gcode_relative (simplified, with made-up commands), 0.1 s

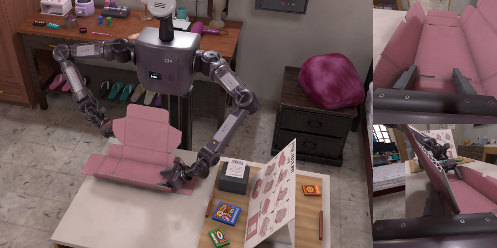R 389 -97 101, 27 95 -15, 96 -28 0, 0. L 537 112 17, 0 -87 -50, -100 0 0, 73. Base. Camera 1827 581 1450, -75 -20 -63, -27 96 1

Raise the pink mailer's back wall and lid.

T1 G91 G1 X15.0 Y-0.1 Z6.8 A-0.4 B0.0 C0.7 S1.4
